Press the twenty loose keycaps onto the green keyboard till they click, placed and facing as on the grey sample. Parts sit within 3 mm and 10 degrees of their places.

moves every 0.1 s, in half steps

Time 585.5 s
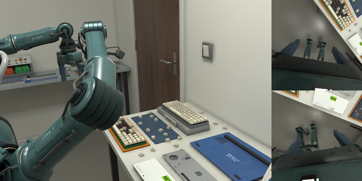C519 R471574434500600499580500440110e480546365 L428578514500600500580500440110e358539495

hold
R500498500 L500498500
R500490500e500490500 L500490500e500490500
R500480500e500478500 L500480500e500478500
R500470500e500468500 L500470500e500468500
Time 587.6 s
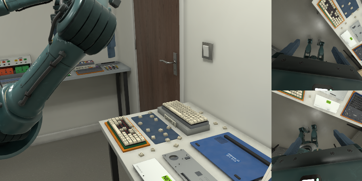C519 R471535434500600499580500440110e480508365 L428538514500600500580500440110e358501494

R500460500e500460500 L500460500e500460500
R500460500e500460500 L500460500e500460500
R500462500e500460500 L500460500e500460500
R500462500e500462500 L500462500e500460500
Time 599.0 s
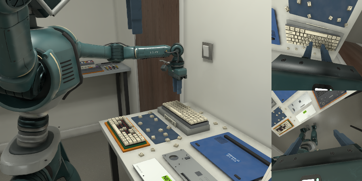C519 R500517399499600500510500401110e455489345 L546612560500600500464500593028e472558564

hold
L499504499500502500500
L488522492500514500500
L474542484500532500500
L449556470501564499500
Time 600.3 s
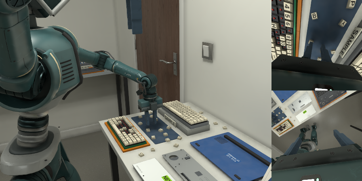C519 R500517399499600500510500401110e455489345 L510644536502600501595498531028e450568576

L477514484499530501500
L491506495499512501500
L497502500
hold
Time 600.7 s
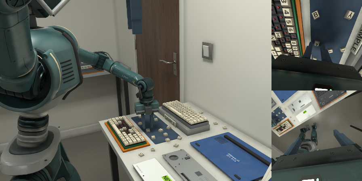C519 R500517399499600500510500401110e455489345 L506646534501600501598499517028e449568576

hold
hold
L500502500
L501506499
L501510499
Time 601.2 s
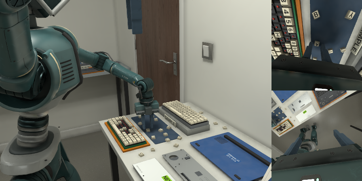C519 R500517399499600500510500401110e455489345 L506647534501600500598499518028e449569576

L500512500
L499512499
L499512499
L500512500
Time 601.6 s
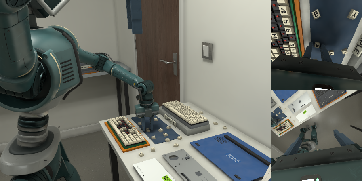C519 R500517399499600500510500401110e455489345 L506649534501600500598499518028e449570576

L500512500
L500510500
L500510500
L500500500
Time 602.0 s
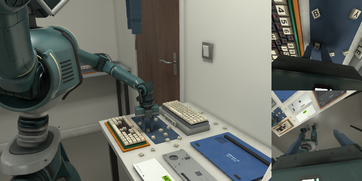C519 R500517398499600500510500401110e455489345 L506651533501600500598499518028e450571575

hold
hold
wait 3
L500498500
hold
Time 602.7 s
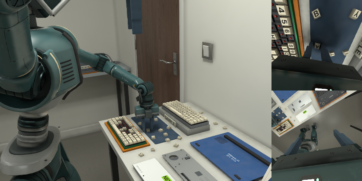C519 R500517399499600500510500401110e455489345 L506650533501600500598499518028e450570575

hold
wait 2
L501500499500500500482
hold
L500500500
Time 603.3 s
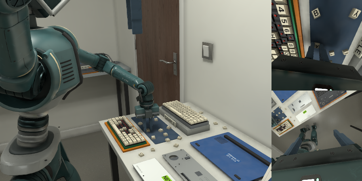C519 R500517399499600500510500401110e455489345 L506650533501600500598499518017e450570575

hold
hold
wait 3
L489484506500486500500
L475466515500466500500
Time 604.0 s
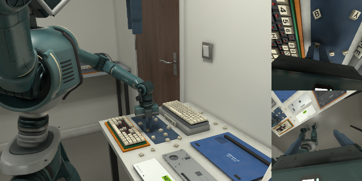C519 R500517399499600500510500401110e455489345 L505649534501600501598499522017e449570576

L453452527500436500500
L431448537500408500500
L420462543500392500500
L420482546499388501500
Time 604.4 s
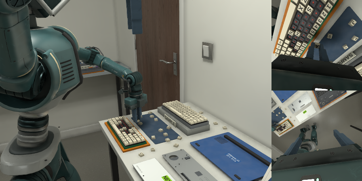C519 R500517399499600500510500401110e455489345 L492639541501600501566498575017e435562584

L420496546499388501500
L421504544499392501500
L428510540500402500500
L440516532501418501500
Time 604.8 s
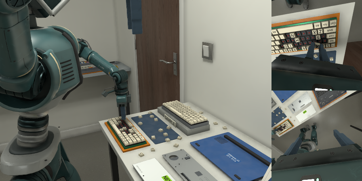C519 R500517399499600500510500401110e455489345 L475639551501600500492500600017e420551589

L461514521501444501500
L479510511500470500500
L490504505500486500500
hold
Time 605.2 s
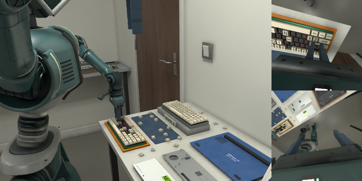C519 R500517399499600500510500401110e455489345 L469641553501600501464500593017e416547589

L501500501
hold
hold
L500500500
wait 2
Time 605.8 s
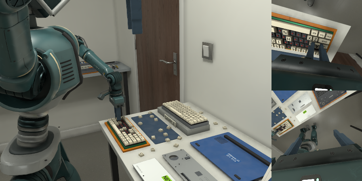C519 R500517399499600500510500401110e455489345 L469641554501600501464499593017e416547589

L501504501
L504506501500502500500
L503508500
L501508501
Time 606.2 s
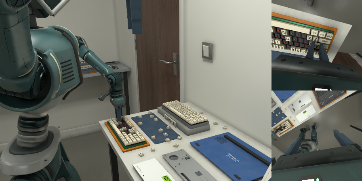C519 R500517399499600500510500401110e455489345 L469643554501600501465499593017e417548589

hold
L500502500
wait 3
L499500499500500500510
L499500499500500500504
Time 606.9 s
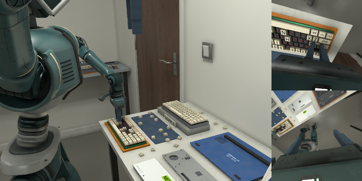C519 R500517399499600500510500401110e455489345 L469643554501600501464500593022e417548589

L500498500
L499494501
hold
L500498500
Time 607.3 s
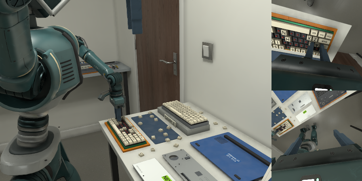C519 R500517399499600500510500401110e455489345 L469642554501600501464499593021e416548589

hold
hold
L500500500500500500486
hold
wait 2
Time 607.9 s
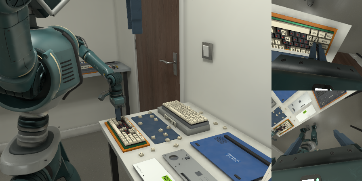C519 R500517399499600500510500401110e455489345 L469642554501600501464499593003e416548589

hold
hold
L500502500
L500506500
L500510500
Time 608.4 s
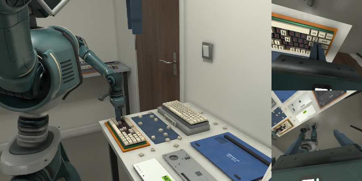C519 R500517399499600500510500401110e455489345 L469643554501600501464499593003e417548589

L500512500
L500516500
L500522500
L499524499
hold
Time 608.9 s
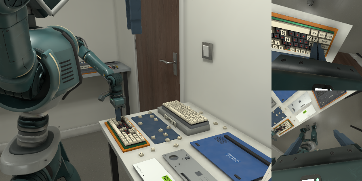C519 R499517398499600500510500401110e455488345 L469643554501600501464500593002e417548589

L499516501
L499502501
L499494501
hold
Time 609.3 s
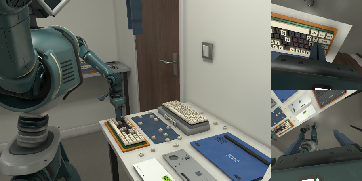C519 R500517399499600500510500401110e455489345 L469643554500600501465500593003e416548589

hold
L500498500
hold
L501494499500500500525
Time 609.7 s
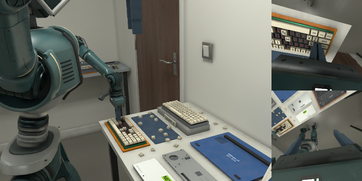C519 R500517399499600500510500401110e455489345 L469642554501600501464499593003e416548589

L504488498500498500500
L528486499500486500500
L564488499500470500500
L592496498500456500500e556548489
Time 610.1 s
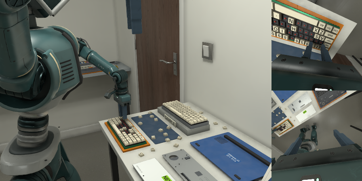C519 R500517399499600500510500401110e455489345 L479640554501600501450500587028e419551589

L607508496500450500500
L595522495500456500500
L564534496500470500500
L535530500501484499500
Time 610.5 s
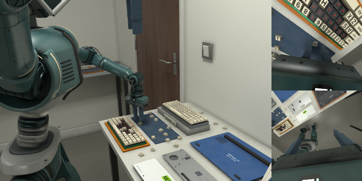C519 R500517399499600500510500401110e455489345 L496645553500600501428500569028e433562584

L516520501501492499500
L503510500
hold
hold
hold
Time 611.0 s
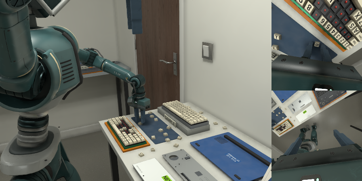C519 R500517399499600500510500401110e455489345 L497647553501600501426500567028e435564583

hold
hold
L499510501
L499518501
L500516500
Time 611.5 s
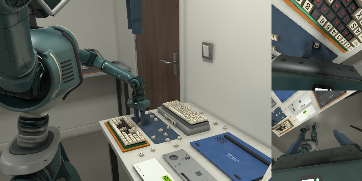C519 R500517399499600500510500401110e455489345 L497649553501600501426500567028e435565583

L500510500
hold
L500502500
hold
hold
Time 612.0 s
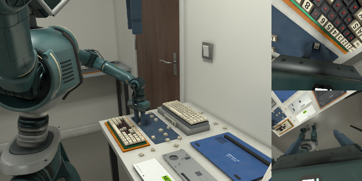C519 R500517399499600500510500401110e455489345 L497650554501600501426500567028e435566583

L500500500500500500481
hold
hold
hold
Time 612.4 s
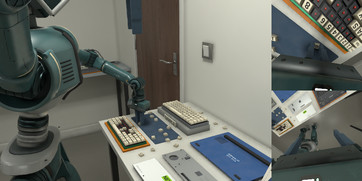C519 R500517399499600500510500401110e455489345 L497650554501600501426500567017e435566583

hold
L500502500500500500492
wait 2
L494486495499514501500
L484470488499534501500
L472452477500566500500
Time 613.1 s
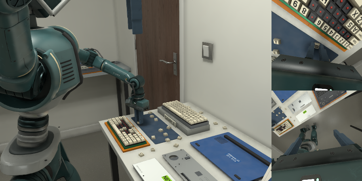C519 R500517399499600500510500401110e455489345 L496648553500600501432500573016e434564584

L460446466500594500500
L456462462500606500500
L453486462500610500500
L452498461499612501500
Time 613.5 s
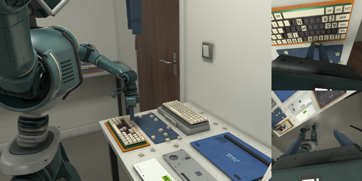C519 R500517399499600500510500401110e455489345 L486639544501600501506499600016e430559586

L453500459499612501500
L455500461500608500500
L457502464500602500500
L465510470500584500500
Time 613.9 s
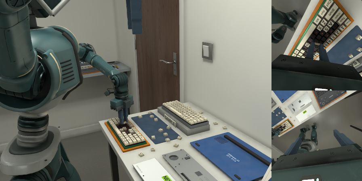C519 R500517399499600500510500401110e455489345 L476639535501600501577499564016e428558586

L474516478499562501500e508502497
L487514488499536501500
L494508495500516500500
hold
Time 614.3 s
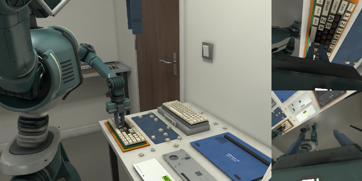C519 R500517399499600500510500401110e455489345 L473642532501600500593499537016e429559586

hold
hold
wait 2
L501506501
L501512501
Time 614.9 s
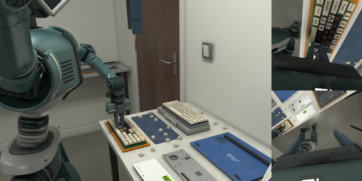C519 R500517399499600500510500401110e455489345 L473642532501600500593499537016e429559586

hold
hold
hold
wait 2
L500500500500500500510
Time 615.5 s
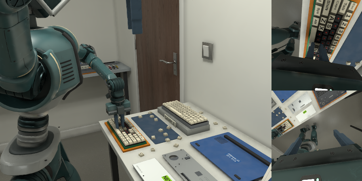C519 R500517399499600500510500401110e455489345 L473643532501600500593499536016e429560586

L500500500500500500504
L500498500
L499494499
hold
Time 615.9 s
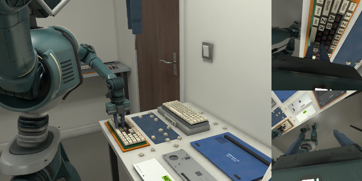C519 R500517399499600500510500401110e455489345 L472642532501600500593499536020e429559586

L500498500
hold
hold
L500500500500500500486
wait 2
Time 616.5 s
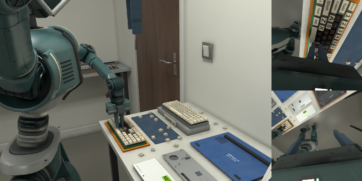C519 R500517399499600500510500401110e455489345 L472642532501600500593499537008e429559586

hold
hold
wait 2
L501506499
L501510499
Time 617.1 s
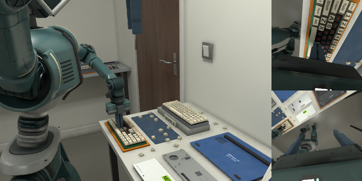C519 R500517399499600500510500401110e455489345 L473642532501600500593499536003e429560586

L500512500
L499516501
L499520501
L500522500
